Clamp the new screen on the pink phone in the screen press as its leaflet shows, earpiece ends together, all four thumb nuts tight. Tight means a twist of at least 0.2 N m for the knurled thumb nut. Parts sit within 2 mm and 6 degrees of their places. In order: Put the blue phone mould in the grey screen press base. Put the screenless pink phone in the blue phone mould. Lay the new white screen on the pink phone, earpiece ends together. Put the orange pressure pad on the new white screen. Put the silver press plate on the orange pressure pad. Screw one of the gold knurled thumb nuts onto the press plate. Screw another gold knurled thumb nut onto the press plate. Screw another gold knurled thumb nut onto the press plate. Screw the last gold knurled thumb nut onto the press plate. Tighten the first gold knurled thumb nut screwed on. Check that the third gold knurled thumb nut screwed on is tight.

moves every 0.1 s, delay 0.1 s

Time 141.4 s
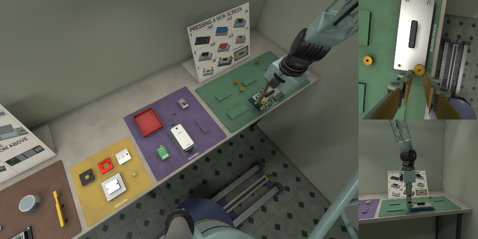C563 R604670361501600501553500415027e583482308

R529500519
R515501514
R493500501
R473500486
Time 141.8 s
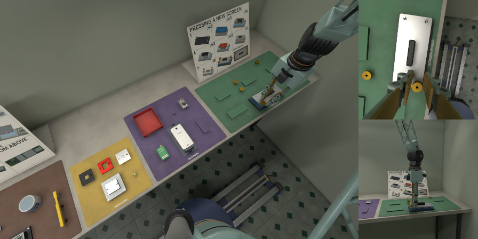C563 R612670367499600500553500415027e588486309

R471500481
R485500486
R507500499
R527499514
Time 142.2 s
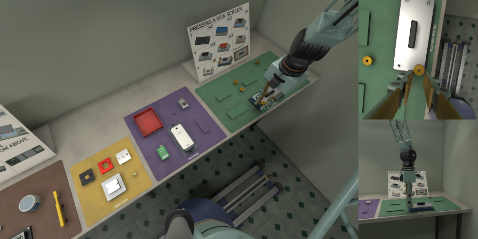C563 R604670361501600501553500415028e583482308

R529500519
R515501513
R492500500
R473500486
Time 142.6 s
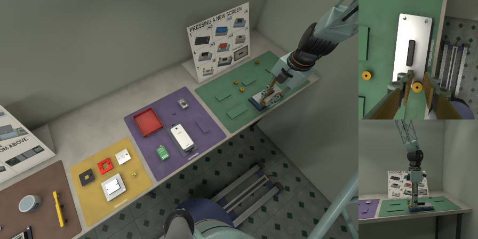C563 R612670367499600500553500415027e588486309

R471499481
R485499487
R507500499
R527500514
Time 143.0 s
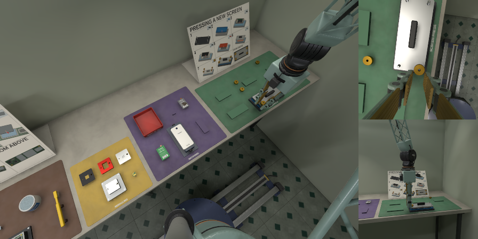C563 R604670361501600501553500415027e583482308

R529501518
R515501513
R493500501
R473500487
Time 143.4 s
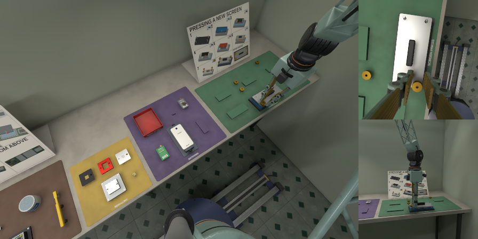C563 R612670367499600500553500415027e588486309

R470500481
R484500486
R507500499
R528500514
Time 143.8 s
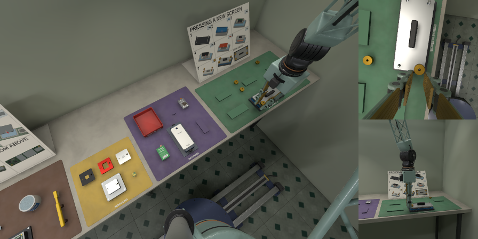C563 R604670361501600501553500415027e583482308

R530500519
R515500513
R492500501
R473500486
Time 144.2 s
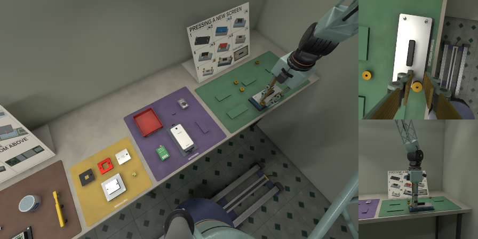C563 R612670367499600500553500415027e588486309

R471500481
R486500487
R503500498
R513500507
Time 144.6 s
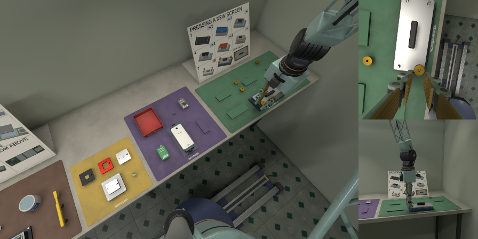C563 R605670361501600501553500415027e583482308

R513500510
hold
hold
hold
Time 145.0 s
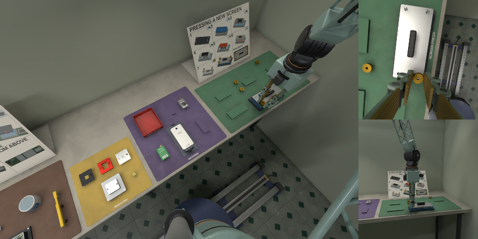C563 R608670364500600500553500415027e586484309

hold
hold
R499500500500500500490
hold
hold
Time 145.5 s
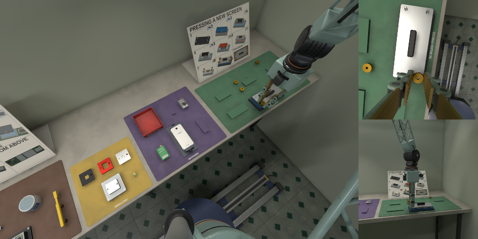C563 R608670364500600500553500415027e585484309

hold
R500500500500503500500
R500500500500516500500
R500500500500530500500
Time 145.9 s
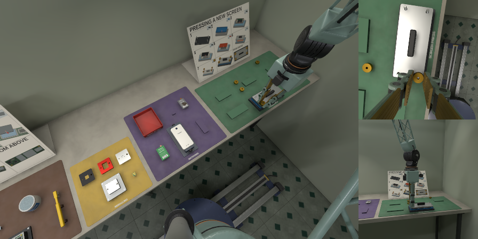C563 R608670364500600500552500414025e585484309

R500500500500537500500
R500500500500538500500
R500500500500537500500
R500500500500537500500
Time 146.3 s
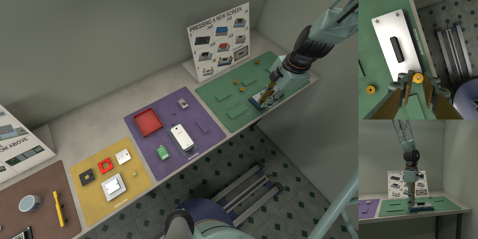C563 R608670364500600500504500400025e585484309

R500500500500538500500
R500500500500538500500
R500500500500537500500
R500500500500535500500
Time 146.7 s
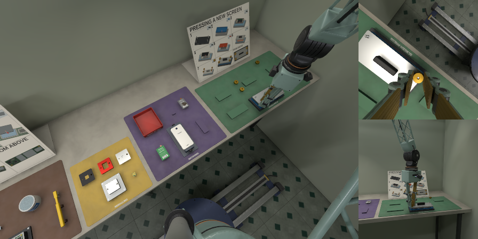C563 R608670364500600500449500414025e585484309

R500500500500522500500
hold
R500500500500501500500
hold
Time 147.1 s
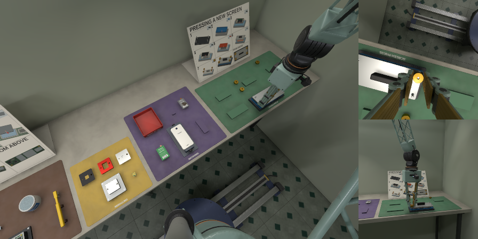C563 R608670364500600500424500436025e585484309

hold
R500500500500500500515
R500500500500500500509
hold
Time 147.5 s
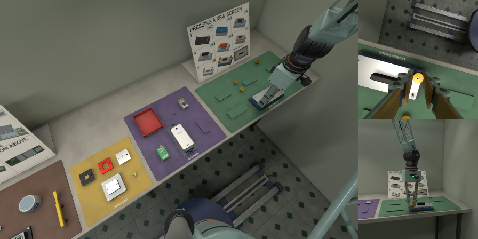C563 R608670364500600500423500436030e585484309

hold
hold
hold
R500499500
R500493500
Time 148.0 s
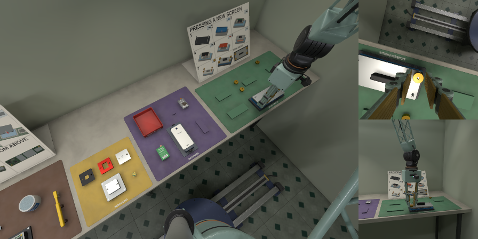C563 R608670364500600500423500436034e585484309

R500485501
R501477509500497500500
R504475521500495500500
R507484535500492500500
